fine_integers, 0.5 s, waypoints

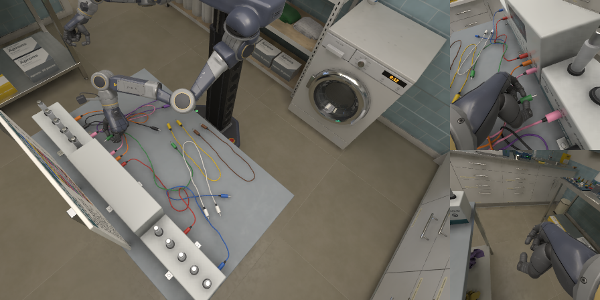R 441 -399 130, 24 35 -91, 82 -57 0, 10, tips 17 29 106, 18 65 108, 6 44 74, -10 40 66, -22 39 60. L 611 28 44, 42 -12 -90, 1 -99 13, 3, tips 19 -34 106, 18 -57 108, 7 -45 63, -10 -43 56, -22 -42 51. Base. Camera 739 669 982, -40 -26 -88, -68 72 10
44067,-39946,12976,-25613,-13317,-5661,1014,1701,2918,10621,1787,6512,10791,639,4352,7420,-988,4016,6573,-2150,3893,5964,61104,2812,4425,29409,533,6486,257,1855,-3351,10646,1832,-5719,10840,664,-4496,6285,-1045,-4267,5601,-2173,-4151,5100,0,0,0

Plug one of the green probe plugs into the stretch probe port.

44042,-39875,12925,-25621,-13324,-5656,1018,1700,2911,10622,1772,6531,10781,639,4373,7369,-993,4103,6471,-2146,3892,5954,57954,3966,5425,29415,523,6510,0,1807,-3920,10375,1931,-5089,10485,666,-4436,6302,-975,-4132,5663,-2110,-4098,5158,-13,1,-2
